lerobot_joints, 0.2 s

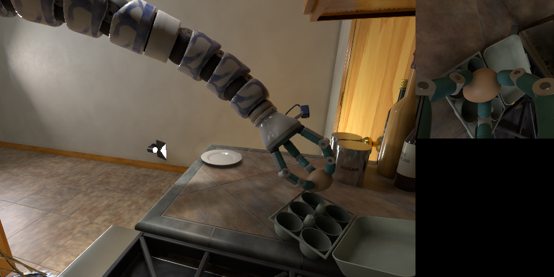R joints 67 28 -27 -5 -58 -16 143, 868 -751 103, 33 -68 -66, -63 -68 38, 36, tips 0 -25 147, 22 13 146, -24 14 146. Torso joints 724. Camera 482 -1030 318, 43 85 -31, 89 -45 -1
{"j1.pos": 67.2, "j2.pos": 28.5, "j3.pos": -26.9, "j4.pos": -4.9, "j5.pos": -58.4, "j6.pos": -15.7, "j7.pos": 143.4, "grip.pos": 25, "thumb_x.pos": 0.0, "thumb_y.pos": -24.9, "thumb_z.pos": 146.6, "index_x.pos": 21.7, "index_y.pos": 12.8, "index_z.pos": 145.8, "middle_x.pos": -24.4, "middle_y.pos": 13.8, "middle_z.pos": 146.1, "t1.pos": 723.5}

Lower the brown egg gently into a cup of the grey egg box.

{"j1.pos": 66.8, "j2.pos": 28.3, "j3.pos": -26.7, "j4.pos": -4.8, "j5.pos": -58.8, "j6.pos": -15.7, "j7.pos": 143.3, "grip.pos": 15, "thumb_x.pos": 0.0, "thumb_y.pos": -13.8, "thumb_z.pos": 142.1, "index_x.pos": 10.6, "index_y.pos": 6.4, "index_z.pos": 140.9, "middle_x.pos": -11.0, "middle_y.pos": 5.1, "middle_z.pos": 140.4, "t1.pos": 723.5}
